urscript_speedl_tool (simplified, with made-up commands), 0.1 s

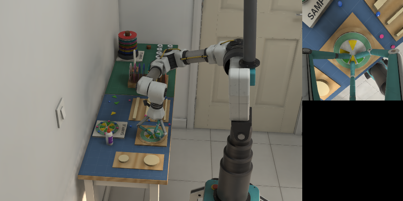R 15 1338 1667, -6 100 8, 98 5 18, 17, tips 0 -15 167, 13 8 167, -13 8 168. Base. Camera 2099, 0 56 83, 100 0 0

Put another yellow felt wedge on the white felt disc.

speedl(in_tool([0.000, 0.000, 0.000, 0.00, 0.00, 0.00]), a=5)
rq_move(229)
set_thumb([0.000, 0.000, 0.000])
set_index([0.000, 0.000, 0.000])
set_middle([0.000, 0.000, 0.000])
set_base([0.000, 0.000, 0.00])
